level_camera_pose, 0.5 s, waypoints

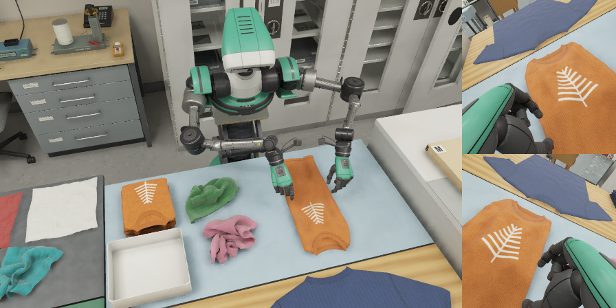R 228 1205 972, 25 97 3, 18 -1 -98, 36, tips 15 12 124, 15 81 126, 6 44 74, -10 40 66, -21 39 60. L 408 1214 1004, -24 97 -6, -20 1 98, 20, tips 16 -21 124, 16 -70 125, 6 -43 72, -10 -41 64, -21 -39 58. Base. Camera 2077, 0 71 70, 100 1 0
R557801493525597503518499402036t500500500i500500500m500500500r500500500l500500500 L602804501476597494480501598020t500500500i500500500m500500500r500500500l500500500 B500500500

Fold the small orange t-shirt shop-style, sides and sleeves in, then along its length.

R560814493525597503518499402036l501500499 L600815500476597494480501598036t499510500i499487500m500500503r500501502l500500502
